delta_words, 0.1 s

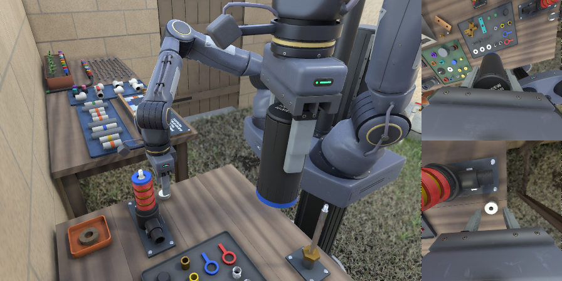R -139 507 586, 1 100 0, -47 0 88, 50. L 96 185 287, 0 100 0, -13 0 99, 57. Base. Camera 556, 0 52 85, 100 0 0

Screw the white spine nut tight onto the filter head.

R down 27 near 1 tipaway 0 L right 0 tipaway 0 close 10 B500500500
